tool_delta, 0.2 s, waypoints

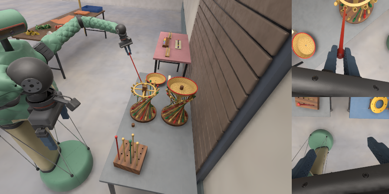R -258 421 301, 0 100 0, 8 0 -100, 110. L -116 612 1286, 33 94 -11, -86 25 -44, 15. Base. Camera 1868, 4 66 75, 100 -5 0

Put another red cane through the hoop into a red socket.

R500500500500500500500 L532501596498498501493 B500500500
